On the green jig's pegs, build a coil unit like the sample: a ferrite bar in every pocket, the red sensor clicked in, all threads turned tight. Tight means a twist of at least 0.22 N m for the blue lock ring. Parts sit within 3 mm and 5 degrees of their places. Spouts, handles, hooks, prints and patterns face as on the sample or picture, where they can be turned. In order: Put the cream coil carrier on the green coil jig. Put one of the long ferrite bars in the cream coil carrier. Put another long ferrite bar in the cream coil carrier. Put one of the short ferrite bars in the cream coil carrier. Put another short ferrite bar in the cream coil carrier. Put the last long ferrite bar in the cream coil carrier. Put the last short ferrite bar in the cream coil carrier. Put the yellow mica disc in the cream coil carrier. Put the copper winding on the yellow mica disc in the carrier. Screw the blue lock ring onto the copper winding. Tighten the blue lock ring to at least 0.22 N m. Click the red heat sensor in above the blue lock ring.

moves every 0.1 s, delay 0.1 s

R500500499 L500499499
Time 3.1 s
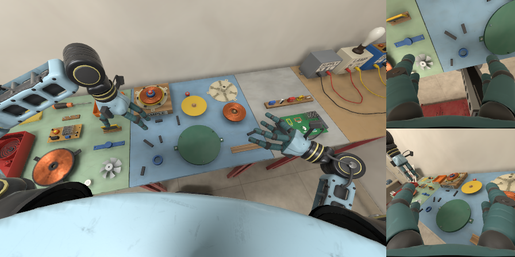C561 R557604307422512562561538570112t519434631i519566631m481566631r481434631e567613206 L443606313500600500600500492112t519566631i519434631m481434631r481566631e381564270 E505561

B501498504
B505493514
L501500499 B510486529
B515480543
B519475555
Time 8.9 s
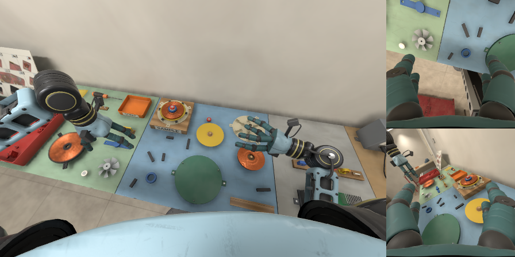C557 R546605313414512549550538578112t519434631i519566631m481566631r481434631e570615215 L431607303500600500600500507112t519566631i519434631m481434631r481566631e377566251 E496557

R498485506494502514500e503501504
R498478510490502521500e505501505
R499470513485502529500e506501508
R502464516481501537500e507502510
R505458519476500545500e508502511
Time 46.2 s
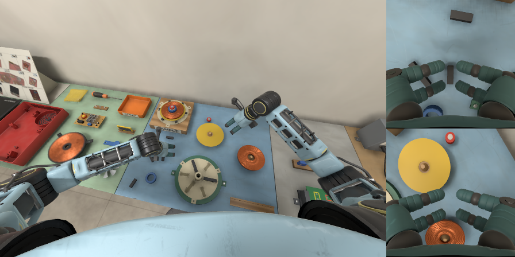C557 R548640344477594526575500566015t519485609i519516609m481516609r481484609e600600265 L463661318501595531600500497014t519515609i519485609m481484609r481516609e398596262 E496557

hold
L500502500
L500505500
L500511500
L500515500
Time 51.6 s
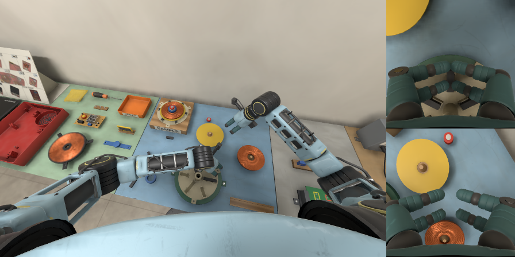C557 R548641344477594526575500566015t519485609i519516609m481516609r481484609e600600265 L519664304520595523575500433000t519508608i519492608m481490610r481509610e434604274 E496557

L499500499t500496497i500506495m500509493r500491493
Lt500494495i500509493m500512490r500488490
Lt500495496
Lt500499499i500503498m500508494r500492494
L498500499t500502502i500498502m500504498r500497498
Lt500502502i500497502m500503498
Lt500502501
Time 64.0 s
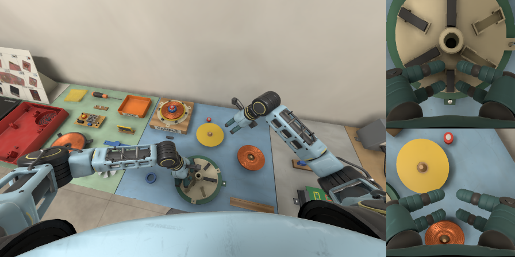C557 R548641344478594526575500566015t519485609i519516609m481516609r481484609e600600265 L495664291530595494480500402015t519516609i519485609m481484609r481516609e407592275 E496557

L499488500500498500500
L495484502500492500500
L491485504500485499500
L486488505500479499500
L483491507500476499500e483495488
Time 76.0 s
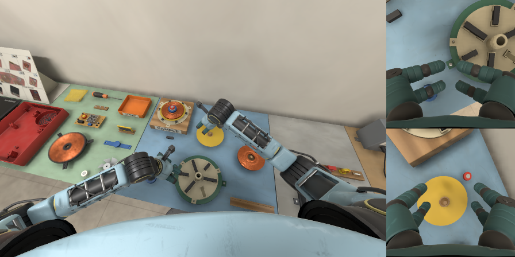C557 R514642348490589545567472569075t519454631i519546631m481546631r481455631e578607276 L475648296525592529577499436014t519515609i519485609m481484609r481516609e395601242 E496557

R431509505516494493500e448499512 L440484534499498502500
R433511505516495494500e447498508 L439485534499497502500
R436513505516495495500e446495506 L439487535
R446514504514495496500 L440489534499498501500
R461514503511496497500 L442492533499498501500
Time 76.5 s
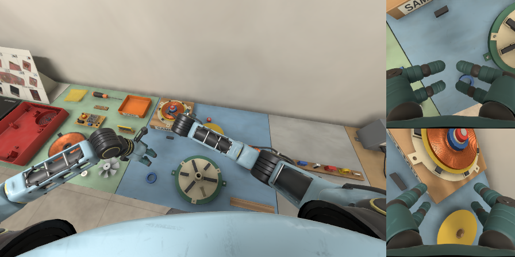C557 R486646351496577563558451565075t519454631i519546631m481546631r481455631e556606281 L449642310522593528579500438014t519515609i519485609m481484609r481516609e382585242 E496557

R477512501507497498500 L450496528499498501500
L463500521500498501500
L478503512
hold
L496501501
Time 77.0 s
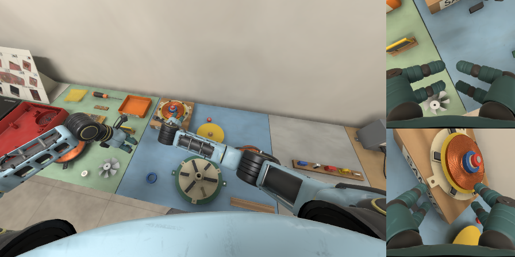C557 R476650353496571571554442561075t519454631i519546631m481546631r481455631e547605280 L430641322521594527580499440014t519515609i519485609m481484609r481516609e379578241 E496557

hold
hold
hold
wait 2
L503499499
R502499500
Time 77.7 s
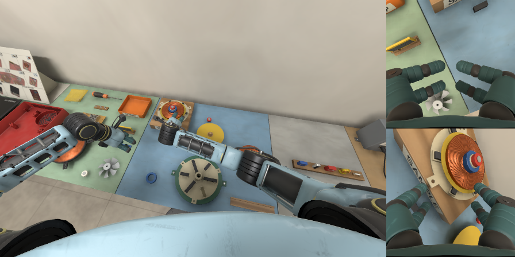C557 R476651353495571571554442561075t519454631i519546631m481546631r481455631e547605280 L429641322521594528580500441014t519515609i519485609m481484609r481516609e379578241 E496557

L503499499
hold
hold
hold
R501502499
R501506499
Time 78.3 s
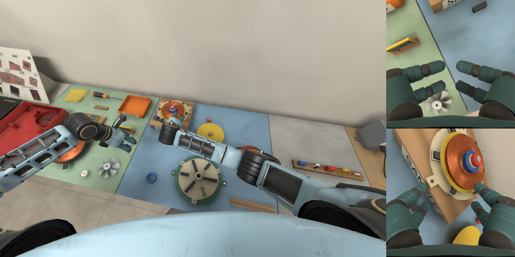C557 R476651353495571571554442561075t519454631i519546631m481546631r481455631e547605280 L429641322521594528580500440014t519515609i519485609m481484609r481516609e379578242 E496557

R501513499
R501517499
R501517499
R501513498
R500507494
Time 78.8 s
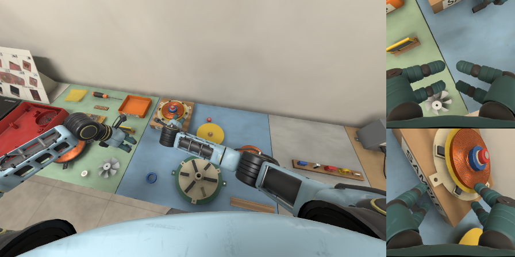C557 R476656353496571571554442561075t519454631i519546631m481546631r481455631e546606279 L429641322521594528580500441014t519515609i519485609m481484609r481516609e379578242 E496557

R500503490
R498500484
R498499480
R497499477
R497500477
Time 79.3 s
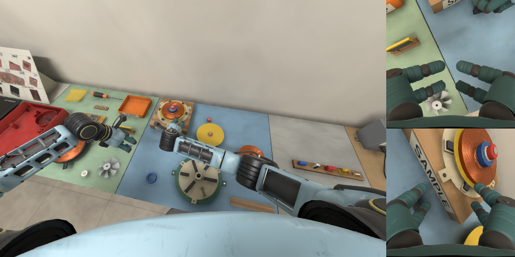C557 R475657348495571571554442561075t519454631i519546631m481546631r481455631e547608276 L429641322521594527580500441014t519515609i519485609m481484609r481516609e379578242 E496557

R497500480e502504496
R498499484
R499499492
R500497497
R501495500
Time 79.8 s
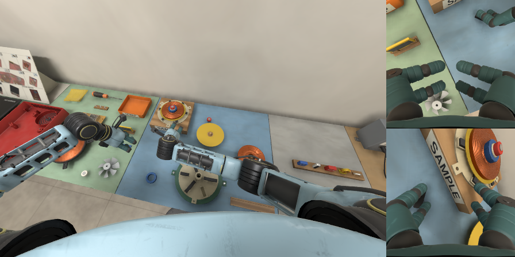C557 R474657341495571571554442561075t519454631i519546631m481546631r481455631e548609275 L429641322521594528580500441014t519515609i519485609m481484609r481516609e379578242 E496557

R501491500
R502486500
R501482500
R501483499
R501486499
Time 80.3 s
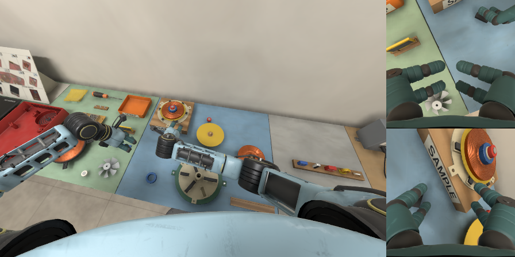C557 R474653342495571571554442561075t519454631i519546631m481546631r481455631e548609276 L429641322521594528580500441014t519515609i519485609m481484609r481516609e379578242 E496557

R501491499
hold
hold
hold
R501500499498501501500t500504497i500495495m500495494r500505494
R502500499496503502500t500513486i500485484m500484483r500515483
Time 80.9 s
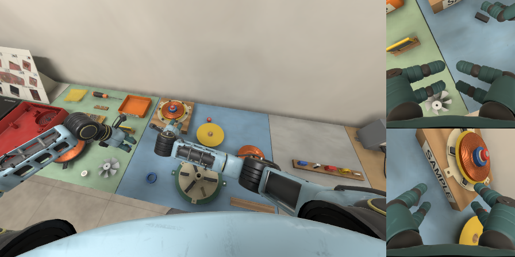C557 R474650342495571571554442561075t519454631i519546631m481546631r481455631e548608276 L429641322521594528580500441014t519515609i519485609m481484609r481516609e379578242 E496557

R502500498492506504500t500516483i500484483m500484483r500516483
R502500497489509506500t500513485i500488485m500488486r500512486
R501500497486512507500t500508490i500492490m500492491r500508491
R499500498485513509500t500508494i500492494m500492494r500508494
R496499499485513510500t500509498i500492497m500492497r500508497
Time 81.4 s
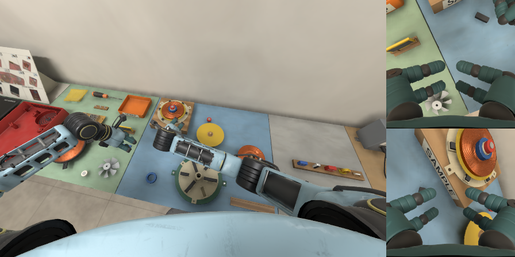C557 R474650341497578562563453562038t519473612i519528612m481527612r481473612e546608276 L429641322521594528580500441014t519515609i519485609m481484609r481516609e379578242 E496557

R494500500485513511500t500509499i500491498m500491498r500509498
R490503502486514512500i500494499m500494499r500506499e483491505
R488507503487514513500t500501499i500499499m500499499r500501499e485489508
R488513502488513513500t500503499i500496498m500496498r500504498e489489509
R488516500490511512500t500501500i500499500m500499500r500501500e491492506
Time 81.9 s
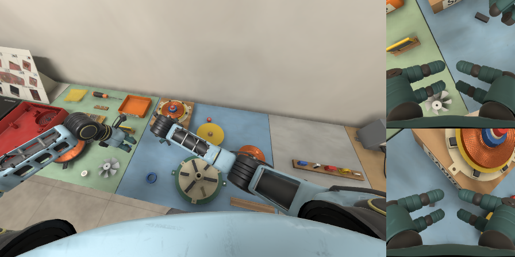C557 R471652341495589545580477556018t519484609i519518609m481518609r481483609e540606277 L429641322521594528580500441014t519515609i519485609m481484609r481516609e379578242 E496557

R489519496491510511500t500503499i500495498m500495498r500505498e494495504
R489518494493509511500t500505496i500491495m500492495r500509495e496496503
R491515494495507509500t500499501i500500501m500500501r500500501
R494510496497505506500
R498506497i500504503
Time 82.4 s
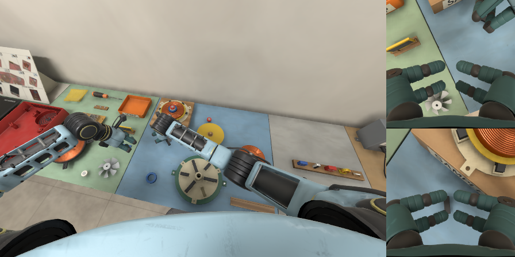C557 R465660340485593535590498544010t519487608i519513607m481513607r481488607e537603278 L429641322521594528580500441014t519515609i519485609m481484609r481516609e379578242 E496557

R500502498499501502500
hold
R501499499
hold
hold
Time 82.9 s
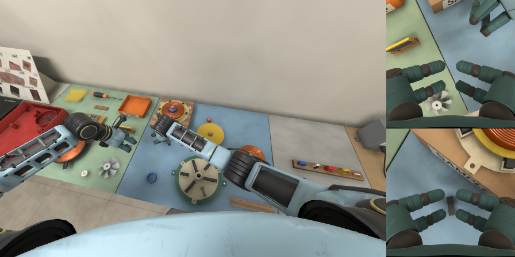C557 R465661340484593534590500543015t519484609i519515609m481515609r481485609e537604278 L429641322521594528580500441014t519515609i519485609m481484609r481516609e379578242 E496557

R501502499500498500500
R501505498500496500500
R501510497501493500500
R501515497501491500500
R501516498500492500500
R501514498
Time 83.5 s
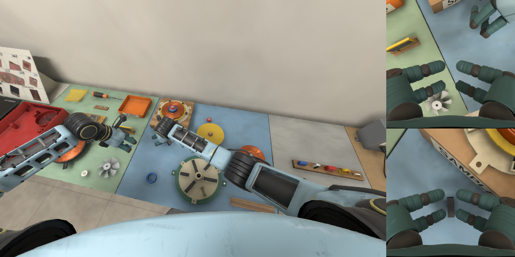C557 R464665339481593533586500551015t519484609i519515609m481515609r481485609e537604278 L429641322521594528580500441014t519515609i519485609m481484609r481516609e379578242 E496557

R501509499
R501504499
hold
hold
Rt500505500i500495500m500495500r500505500
hold
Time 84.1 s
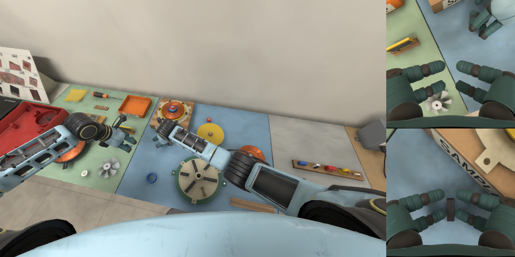C557 R464668339480593532585500552013t519485609i519514609m481515609r481486609e537604278 L429641322521594528580500441014t519515609i519485609m481484609r481516609e379578242 E496557

Rt500505500i500495500m500495500r500505500
Rt500505500i500495500m500495500r500505500
Rt500505500i500495500m500495500r500505500
Rt500505500i500495500m500498500r500503500
R501498499t500501499i500500499r500502498
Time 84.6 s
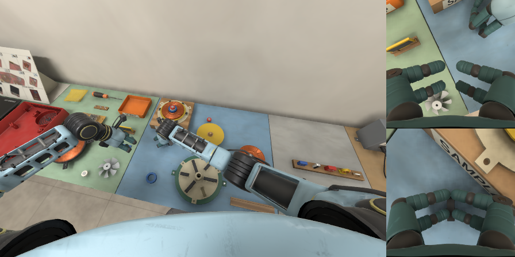C557 R464668339480593532585500552000t519493609i519508609m481510610r481491610e537604278 L429641322521594528580500441014t519515609i519485609m481484609r481516609e379578242 E496557

R502493498501500500500t500502498i500497497m500495496r500505496
R504485495501501500500t500500498i500499498m500497497r500503497
R513477484502502499500t500500499
R522471471502504498500e531518488
R531471458503504497500e539522482
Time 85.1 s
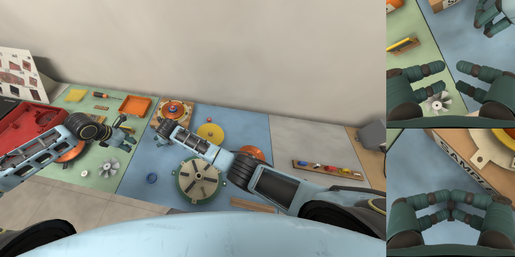C557 R467663336481592533586499551000t519493608i519507608m481510610r481491610e540606276 L429641322521594527580500440014t519515609i519485609m481484609r481516609e379578241 E496557

R536473450503505497500e542521478
R539476446503505497500
R541479444503506496500
R542482444503506496500
R542485443503506496500e537510471
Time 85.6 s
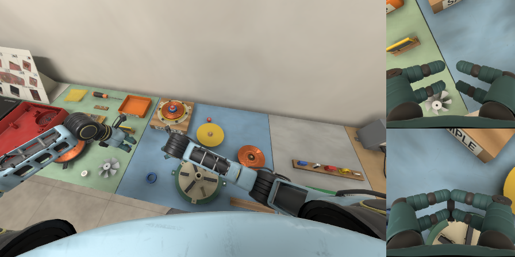C557 R481652317487591539589493545000t519493608i519507608m481510610r481491610e557614267 L429641322521594527580500441014t519515609i519485609m481484609r481516609e379578242 E496557

R542489443503506496500e537507471
R543492442503506496500e537504470
R543497442503506496500e537501468
R542503442503506496500e537498468
R539514447503506495500
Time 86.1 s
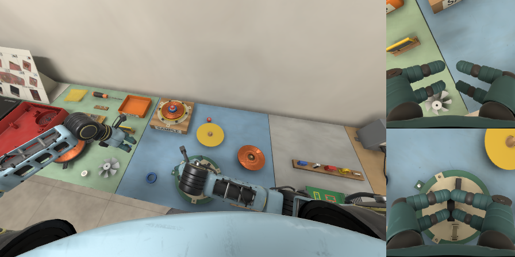C557 R499648294495589545592487537000t519493608i519507608m481510610r481491610e573617255 L429641322521594527580500441014t519515609i519485609m481484609r481516609e379578242 E496557

R534524454503505495500
R524528468502504496500
R514526481501503498500
R506517491
hold
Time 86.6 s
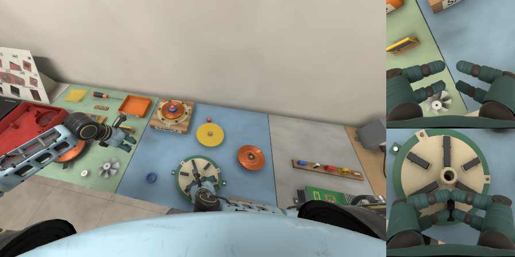C557 R510657279502588548593482531000t519493608i519507608m481510610r481491610e584615244 L429641322521594528580500441014t519515609i519485609m481484609r481516609e379578242 E496557

hold
hold
hold
R501504499
R500507499500501500500
R500509499
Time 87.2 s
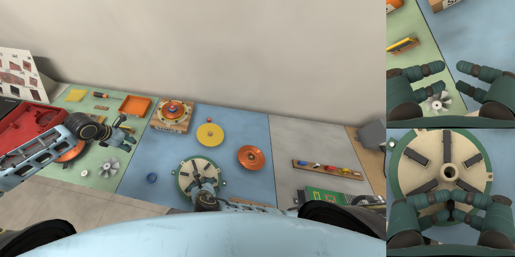C557 R510659279502588548594481530000t519493608i519507608m481510610r481491610e585615243 L429641322521594528580500441014t519515609i519485609m481484609r481516609e379578242 E496557

R499507498
R499505497
R500504496
R501504498497500504500
R502505499494499508500e513494504
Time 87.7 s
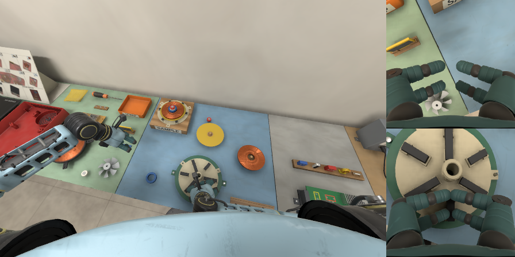C557 R509662278502588547594482529000t519493608i519507608m481510610r481491610e584615242 L429641322521594528580500441014t519515609i519485609m481484609r481516609e379578242 E496557

R503505501490499512500
R503504502489499513500
R503502501492500510500
hold
R501500500498500502500
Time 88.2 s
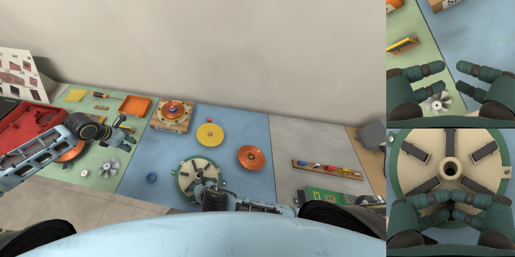C557 R510664278489592536595499531000t519493608i519507608m481510609r481491609e591612244 L429641322521594528580500441014t519515609i519485609m481484609r481516609e379578242 E496557

hold
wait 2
R501500499
Rt500499500i500500499m500498498r500502498
Rt500496500i500503500m500501499r500499499
Rt500493501i500507501m500504500r500495500
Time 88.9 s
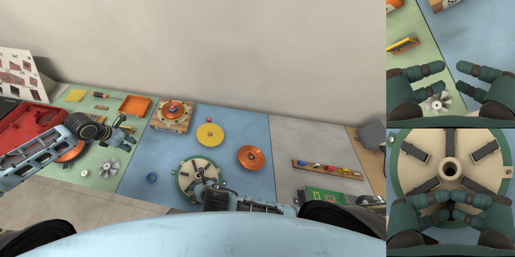C557 R510664278488593535595500531000t519492608i519507608m481510609r481491609e591612244 L429641322521594528580500441014t519515609i519485609m481484609r481516609e379578242 E496557

Rt500493500i500508501m500505500r500494500
Rt500495500i500506501
Rm500503500
hold
hold
R501496499
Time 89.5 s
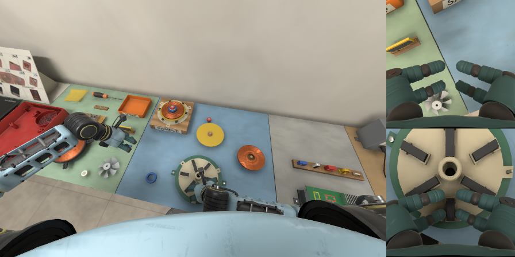C557 R510664278488593535595500531015t519484609i519515609m481516609r481485609e591612244 L429641322521594528580500441014t519515609i519485609m481484609r481516609e379578242 E496557

R501491499
R501485499
R500482499
R500484499
hold
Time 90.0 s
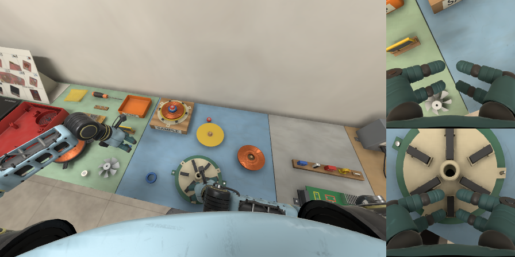C557 R510659278488593535595500532015t519484609i519515609m481516609r481485609e591612244 L429641322521594528580500441014t519515609i519485609m481484609r481516609e379578242 E496557

R501496500
hold
hold
hold
R503498503501498500500t500494500i500506500m500506500r500494500 L508499501500502500500t500506500i500494500m500494500r500506500
R505496510502495500500t500493500i500508500m500507500r500492500 L516498503501506499500t500508500i500492500m500492500r500507500
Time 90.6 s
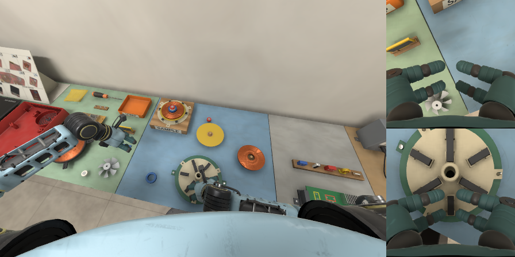C557 R510658278488593535595500531015t519484609i519515609m481516609r481485609e591612244 L429641322521594528580500441014t519515609i519485609m481484609r481516609e379578242 E496557

R511494522503490501500e518488517 L532500508502512498500
R516494533503485502500 L546503513503517497500
R521496543504481502500i500501500 L558506517504521497500m500499500r500502500
R523496548504478503500m500501500 L563508519504523496500
R524497550505477503500 L565509518504524495500
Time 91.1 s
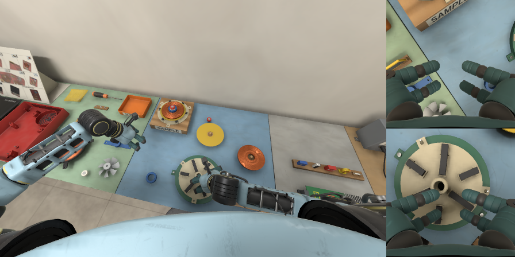C557 R515656290480591536588500548029t519477609i519523609m481523609r481477609e601604252 L445642327529592525567499425030t519523609i519477609m481477609r481523609e388589251 E496557

R524497550505477504500 L565510518504524495500
R524498551504478504500 L565511518504524494500
R523498551504478504500e520467522 L565512519504524494500
R523499551504478504500 L565513519503524494500
R523499551504477504500 L564514519503524494500
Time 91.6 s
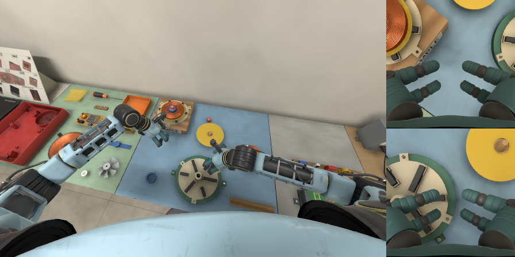C557 R523655309466588533570500572029t519477609i519523609m481523609r481477609e610594259 L469646334542589518540499408030t519523609i519477609m481477609r481523609e400597263 E496557

R524501551503478505500 L564515518502524494500
R524501552503478505500 L563516518502523494500
R522503550503479505500 L561517518501523494500
R520504546503480505500 L557518517501521494500
R514506534502484504500 L544517513501517495500
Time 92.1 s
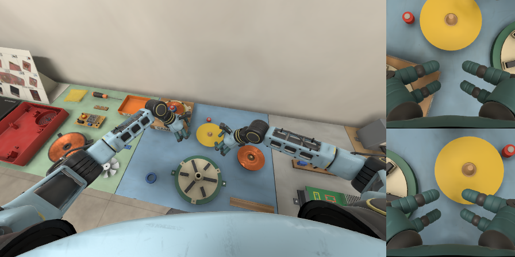C557 R533657332451584522541500591029t519477609i519523609m481523609r481477609e610586269 L498654343554584501503499400030t519523609i519477609m481477609r481523609e429598280 E496557

R509506522502488503500 L529515508501512496500
R504504510 L514510503
hold
hold
hold
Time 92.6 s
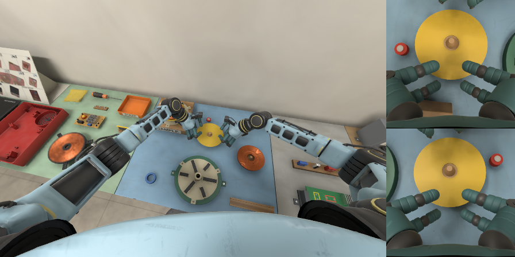C557 R536659340445582516528500596029t519477609i519523609m481523609r481477609e607587272 L508659345557582494489500401030t519523609i519477609m481477609r481523609e440596284 E496557

R499500499500500500500 L499500499500500500500
hold
L499499499
hold
hold
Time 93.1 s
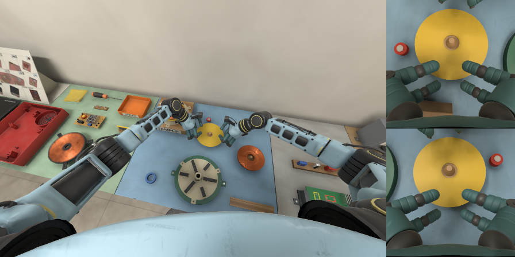C557 R536659340445582516528500596029t519477609i519523609m481523609r481477609e607587272 L508659346557582494489500401030t519523609i519477609m481477609r481523609e440595284 E496557

hold
R498499499 L497499498
R497499499
L497499498
hold
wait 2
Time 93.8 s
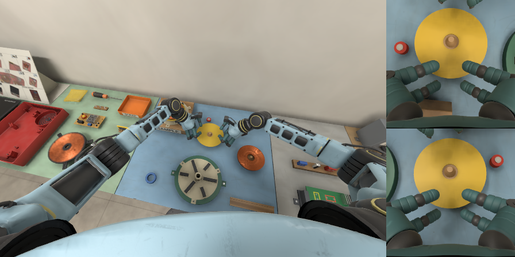C557 R535659340445582516528500596029t519477609i519523609m481523609r481477609e607587272 L508659345557582494489500401030t519523609i519477609m481477609r481523609e440596284 E496557

R500501498 L499501499
R501504498 L500504498
R501508498 L500508498
R500512498 L500512498
R499514498 L499513498
R499514499 L499513498
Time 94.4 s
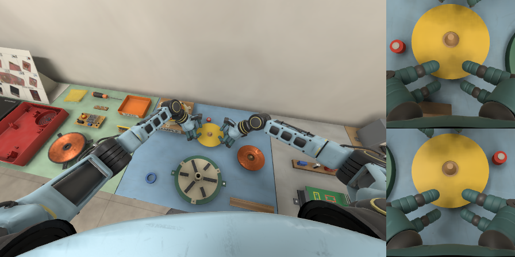C557 R536662340445582516528500596029t519477609i519523609m481523609r481477609e607588272 L508662345557582494489500401030t519523609i519477609m481477609r481523609e441596284 E496557

R499511499 L499511499
R499508499 L500508499
R496504500 L503504499
R494501501 L504501498
R492500501 L506500498
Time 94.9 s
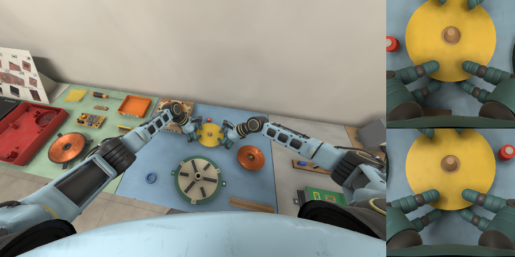C557 R535666340445582516528500596029t519477609i519523609m481523609r481477609e605590272 L508666345557582494489500401030t519523609i519477609m481477609r481523609e444595284 E496557

R492498501 L506499498
R494495500 L504495498
R496490498 L502489497
R496482491 L498482490
R494476482 L494476481e465510492
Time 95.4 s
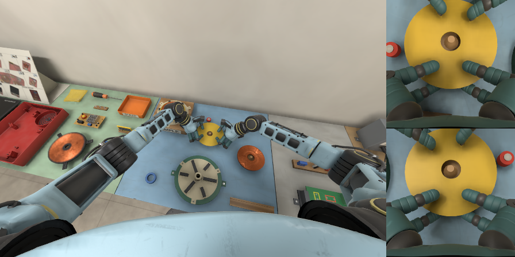C557 R533663340445582516528500596029t519477609i519523609m481523609r481477609e604590272 L510663344557582494489500401030t519523609i519477609m481477609r481523609e443596283 E496557

R490476468 L489476468
R486480457 L486480455
R484485449 L484485447
R483488446 L484488445
R483490445e514490485 L483490445
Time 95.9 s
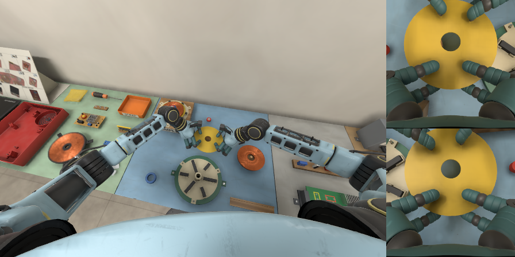C557 R528655323445582517529499596029t519477609i519523609m481523609r481477609e612585266 L506655328557582495490501401030t519523609i519477609m481477609r481523609e424602274 E496557

R483492446 L484492445
R483494446 L483494445
R483496445 L483496444
R483498445 L483499444
R484502446 L484502445
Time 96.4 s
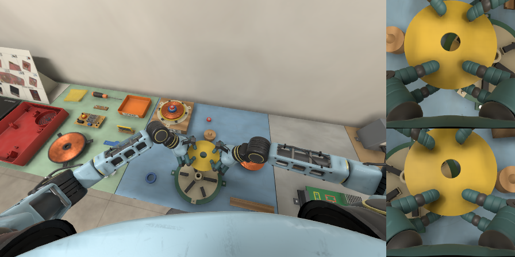C557 R522653303445582517528499596029t519477609i519523609m481523609r481477609e616583261 L500653308557582495490501401030t519523609i519477609m481477609r481523609e411604263 E496557

R485507451 L485508450
R487512458 L487512458
R491513471 L491514472
R495513483 L495513484
R498509493 L498510493
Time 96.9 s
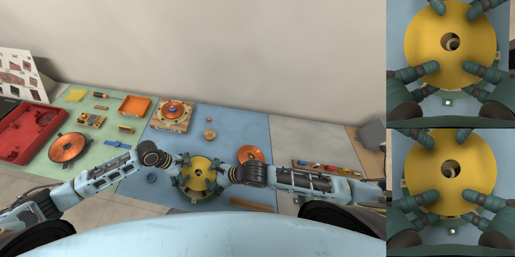C557 R517657287445582517528499596029t519477609i519523609m481523609r481477609e616587254 L494657291557582494490500401030t519523609i519477609m481477609r481523609e401604251 E496557

R499505497
hold
hold
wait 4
R501500501 L501500500
hold
